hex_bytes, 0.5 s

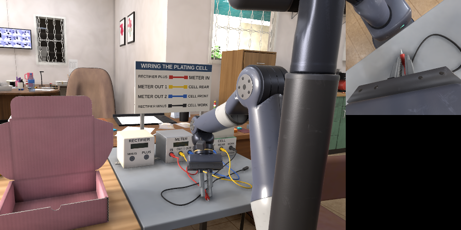R 120 381 742, 5 86 -51, -100 1 -9, 11. Base. Camera 396, 1 18 98, 100 -3 0

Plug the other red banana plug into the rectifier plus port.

90083D5C075E803916FF2800800800
